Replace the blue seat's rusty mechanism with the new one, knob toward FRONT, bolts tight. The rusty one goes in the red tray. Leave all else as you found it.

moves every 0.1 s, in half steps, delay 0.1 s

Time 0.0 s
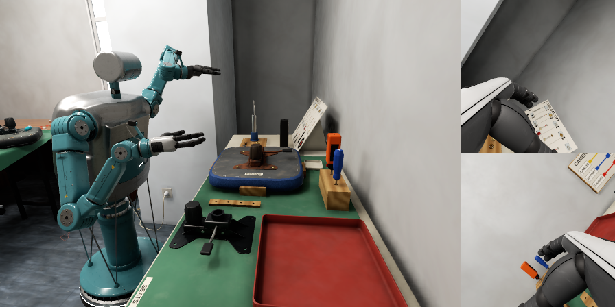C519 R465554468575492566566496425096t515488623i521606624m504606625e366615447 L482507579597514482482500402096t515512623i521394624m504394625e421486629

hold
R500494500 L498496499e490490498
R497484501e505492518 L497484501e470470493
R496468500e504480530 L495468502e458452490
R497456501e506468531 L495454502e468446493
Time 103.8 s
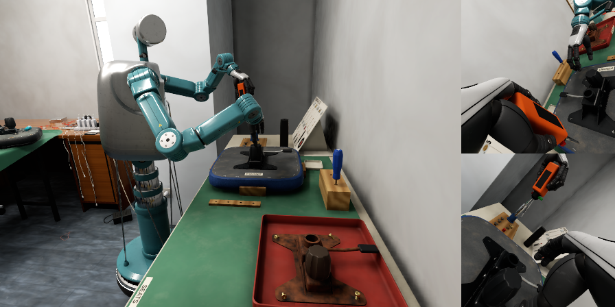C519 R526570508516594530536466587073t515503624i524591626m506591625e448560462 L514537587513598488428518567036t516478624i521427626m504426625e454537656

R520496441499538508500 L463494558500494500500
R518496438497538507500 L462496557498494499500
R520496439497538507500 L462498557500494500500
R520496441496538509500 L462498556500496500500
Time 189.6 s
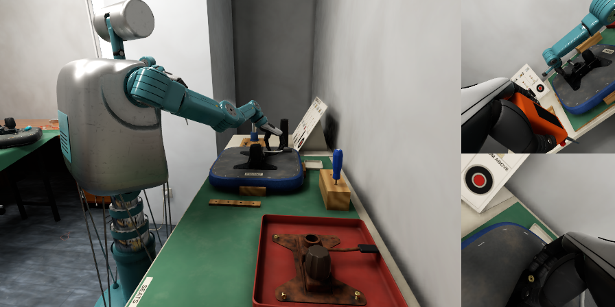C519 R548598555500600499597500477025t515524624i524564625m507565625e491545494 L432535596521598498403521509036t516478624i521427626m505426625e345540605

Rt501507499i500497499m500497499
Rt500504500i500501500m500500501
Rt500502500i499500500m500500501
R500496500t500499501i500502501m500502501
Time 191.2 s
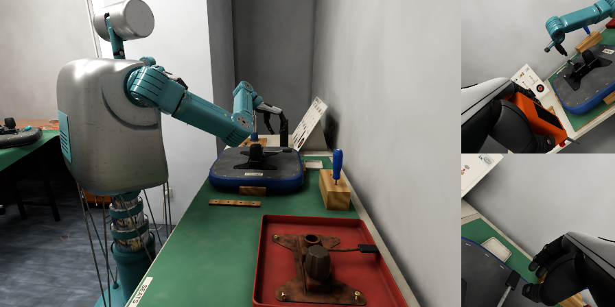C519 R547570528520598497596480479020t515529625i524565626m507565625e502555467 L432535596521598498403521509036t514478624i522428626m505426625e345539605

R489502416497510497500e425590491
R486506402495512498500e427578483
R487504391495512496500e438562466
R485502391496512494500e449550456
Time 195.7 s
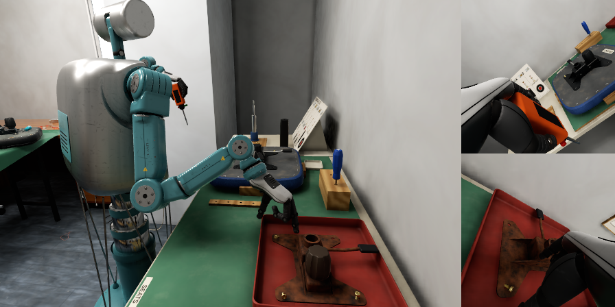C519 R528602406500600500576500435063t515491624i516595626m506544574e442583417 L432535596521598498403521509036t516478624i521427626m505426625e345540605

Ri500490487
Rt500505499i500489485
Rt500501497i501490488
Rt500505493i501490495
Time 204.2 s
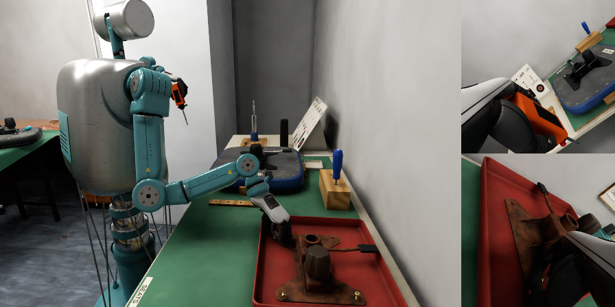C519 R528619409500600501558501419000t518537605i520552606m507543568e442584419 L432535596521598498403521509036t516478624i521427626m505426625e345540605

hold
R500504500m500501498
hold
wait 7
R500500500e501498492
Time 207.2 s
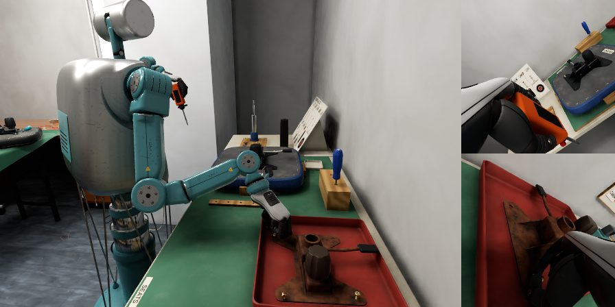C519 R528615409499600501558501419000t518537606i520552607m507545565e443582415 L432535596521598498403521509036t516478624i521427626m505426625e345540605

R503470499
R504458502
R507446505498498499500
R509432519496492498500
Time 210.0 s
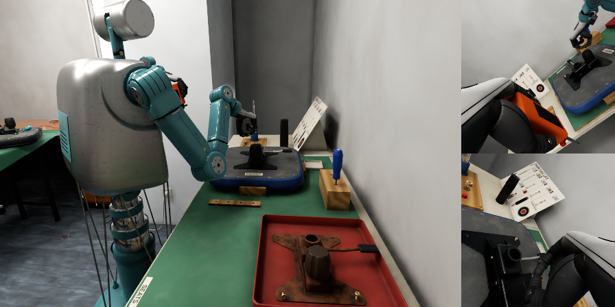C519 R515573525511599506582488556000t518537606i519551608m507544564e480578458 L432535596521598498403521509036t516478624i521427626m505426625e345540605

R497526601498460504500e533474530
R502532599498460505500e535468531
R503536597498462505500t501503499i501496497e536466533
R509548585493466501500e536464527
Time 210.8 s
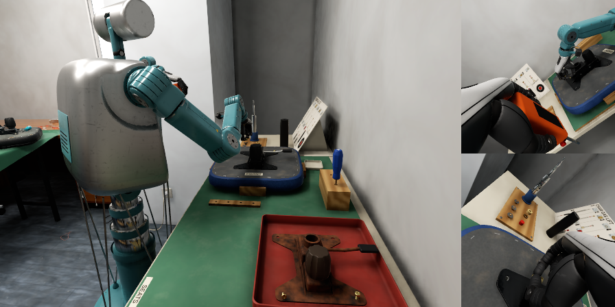C519 R516591559508600498546498589000t518537606i519551608m507544564e491566470 L432535596521598498403521509036t516478624i521427626m505426625e345540605

R507538503494494493500
R505522502497496497500
hold
hold
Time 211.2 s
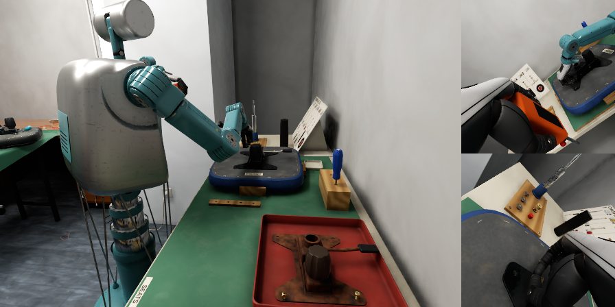C519 R518598560512599494543500590000t518537606i519551608m507544564e491566471 L432535596521598498403521509036t516478624i521427626m505426625e345540605

hold
R495502502493502486500
R489504504487502470500
R484504506483500464500
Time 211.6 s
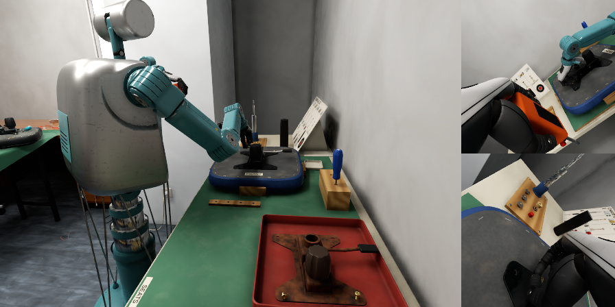C519 R517598560522597489543500590000t518537606i519551608m507544564e490566472 L432535596521598498403521509036t516478624i521427626m505426625e345540605

R486504507483500464500
R489506506483500464500
R487510505483500464500
R488514503485500469500
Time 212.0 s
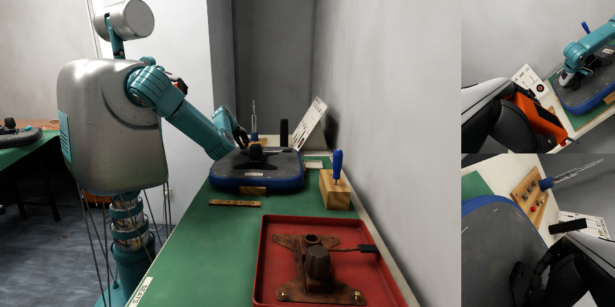C519 R515599561547586478543500590000t518537606i519551608m507544564e487566477 L432535596521598498403521509036t516478624i521427626m505426625e345540605

R490514502487500475500
R495514502491500481500
R497510503495500487500
R497506501496500494500
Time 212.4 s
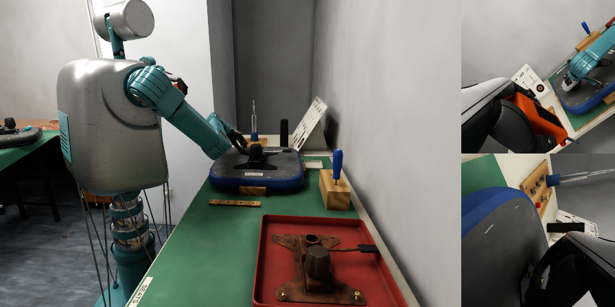C519 R514601561559576472543499590000t518537606i519551608m507544564e484567480 L432535596521598498403521509036t516478624i521427626m505426625e345540605

hold
hold
R500502500
R501504498
hold
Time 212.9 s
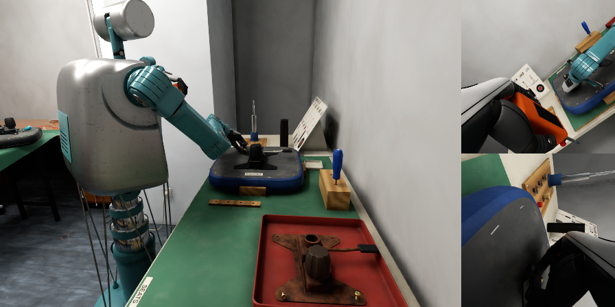C519 R514602561559575472543500590000t518537606i519551608m507544564e483567480 L432535596521598498403521509036t516478624i521427626m505426625e345540605

hold
hold
Rt500501500i501498499
Rt500499500i500499500
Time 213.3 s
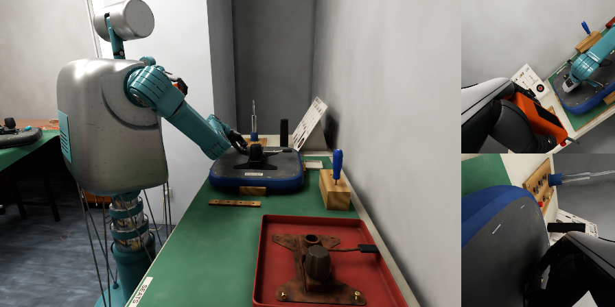C519 R514602561559575472543500590000t518537606i520551608m507544564e484567480 L432535596521598498403521509036t516478624i521427626m505426625e345540605

Ri500501500
Rt500498500i499502500
Rt500497500i499503500
Rt500496501i499504500
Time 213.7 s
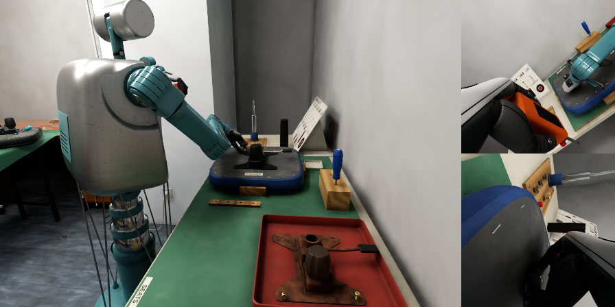C519 R514602561559576472543500590000t518535606i519553608m507544564e484567480 L432535596521598498403521509036t516478624i521427626m505426625e345540605

Rt500491501i499511500m500500502
Rt500491501i499511500m500500504
Rt499491501i499507500m500500506
Rt499494500m500500506
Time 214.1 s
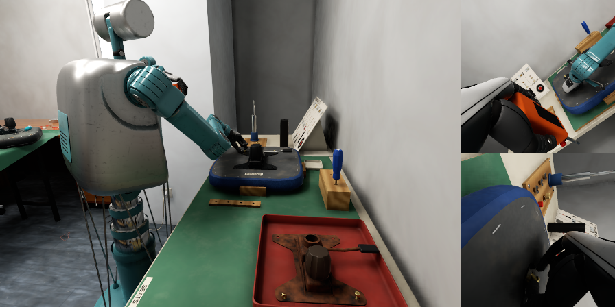C519 R514602561559575472543500590013t517526607i518564608m507544568e484567480 L432535596521598498403521509036t516478624i521427626m505426625e345540605

Rm500499505
Rt500500499m500499504
Rt500505499
Rt501507499
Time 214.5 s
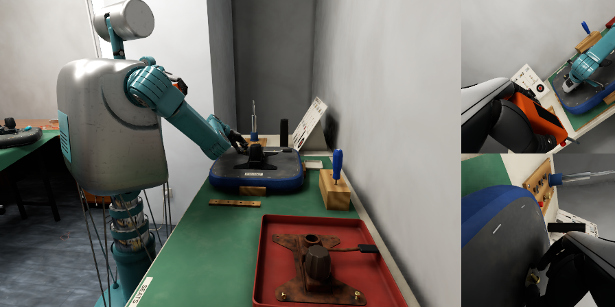C519 R514602561559575472543500590013t517526606i518564608m507543574e484567480 L432535596521598498403521509036t516478624i521427626m505426625e345540605

hold
R500498500501500503500
R500494500504500506500
R503492499507498514500
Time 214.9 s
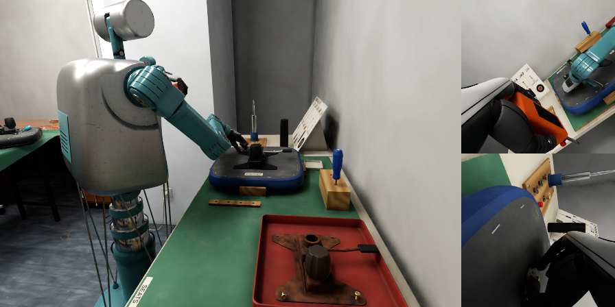C519 R514601561557578473543500590009t518529606i518564608m507543574e484567480 L432535596521598498403521509036t516478624i521427626m505426625e345540605

R503494497511498525500
R506498496514496532500
R506500496514496532500
R506498496514496532500
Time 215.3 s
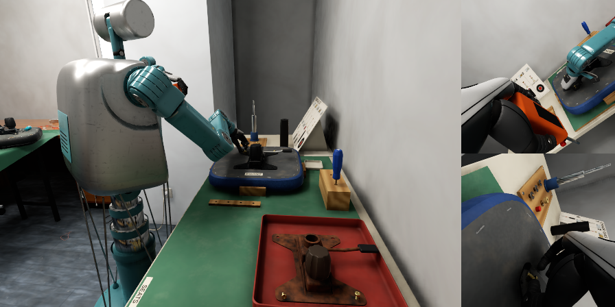C519 R515602561541589481541501591009t518530606i518564608m507543574e487567475 L432535596521598498403521509036t516478624i521427626m505426625e345540605

R503498497516496533500
R506500496515496535500
R506502496515498535500
R506502496516498533500e516496479
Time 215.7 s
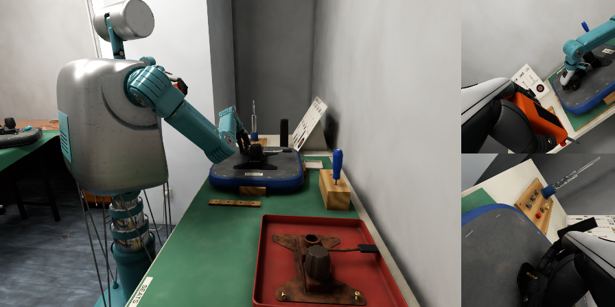C519 R515602560518598492538501592009t518530606i518564608m507543574e489568471 L432535596521598498403521509036t516478624i521427626m505426625e345540605

R506502496516496533500
R506500496513496525500
R503500497505498513500
hold
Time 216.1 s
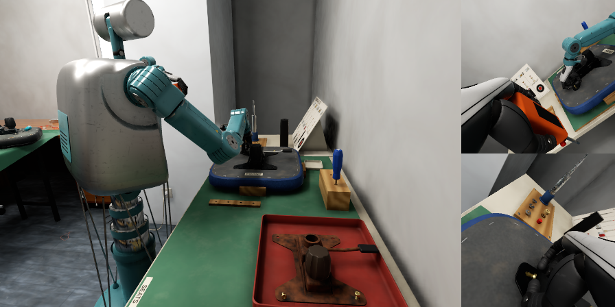C519 R515602560500600500536500593009t518530606i518564608m507543574e491567468 L432535596521598498403521509036t516478624i521427626m505426625e345540605

R500500500
hold
Rt500500501
R500504500500498500500t499499500i500498499m500500499
R497506501t500499500i500499500m499500500
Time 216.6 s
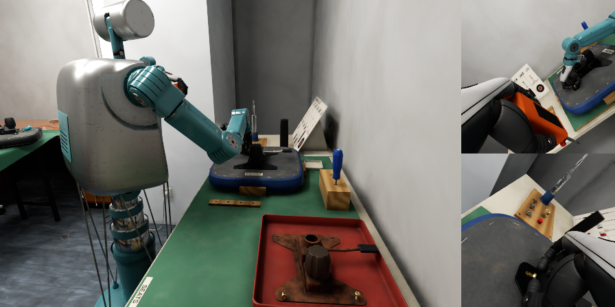C519 R515602560500600500536500593009t518530606i518564608m507543574e491567468 L432535596521598498403521509036t516478624i521427626m505426625e345540605

R498508499500496500500t500500499i500499500 Lt504471491m499509497
Rt500503499i500498499m500500499
R500502500t500500501i500499500m500501500
Rt500502500i500498499m500500499
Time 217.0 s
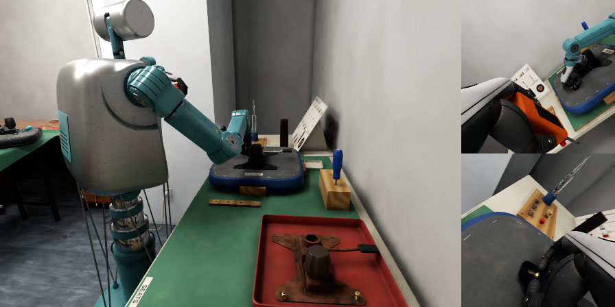C519 R515603560500600500534500594007t518530605i518562607m506543573e491567468 L432535596521598498403521509036t517478624i521428626m504427625e345540605

Rt500500501i500501501m500500501
Rm500500501
hold
R500502500
hold
R500504500 Lt502470491m501507498
hold
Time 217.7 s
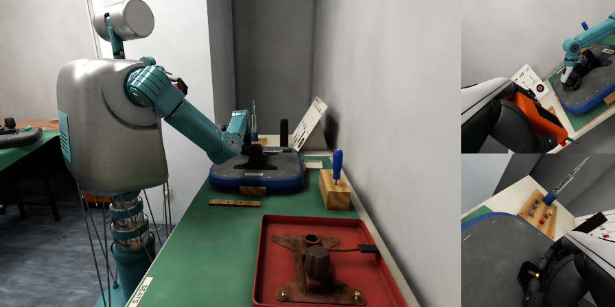C519 R515604560500600500534500594007t518531607i518563608m506543574e491567468 L432535596521598498403521509036t517478624i521428626m504427625e345540605

hold
Rt500505500i500495500
hold
hold
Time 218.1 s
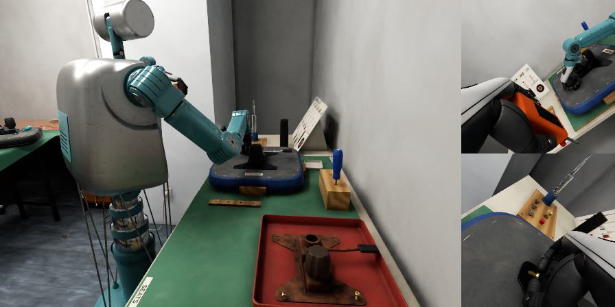C519 R515604560500600500534500594004t518533607i518561607m506543574e491567468 L432535596521598498403521509036t516478624i521428626m504427625e345540605

Rt500502500i500496501
Rt500499500i500496501
Rt500498499i500499499m500500499
Rm500500498
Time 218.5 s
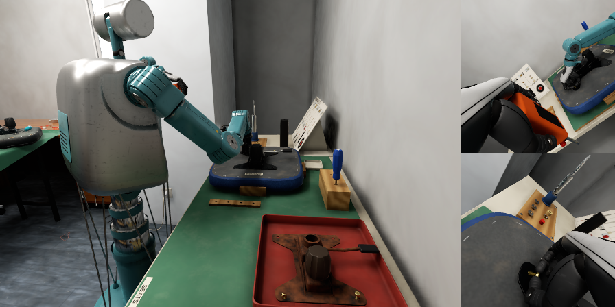C519 R515604561500600500534500594002t517533606i518557607m506543573e491567468 L432535596521598498403521509036t516478624i521428626m504427625e345540605

Rt500503499i500498499m500500497
Rt500503500m500500497
hold
hold
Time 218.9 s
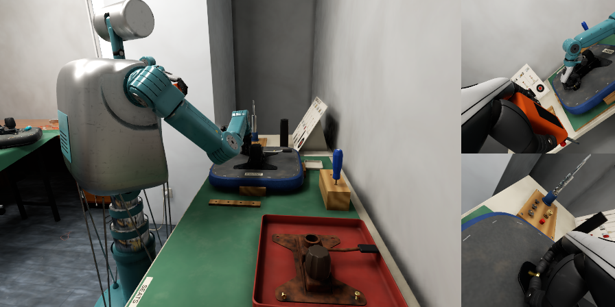C519 R515604560500600500534500594000t517535606i519557607m506543570e491567468 L432535596521598498403521509036t516478624i521428626m504427625e345540605

Rm500500499 Lt501470491
hold
R501502498
hold
hold
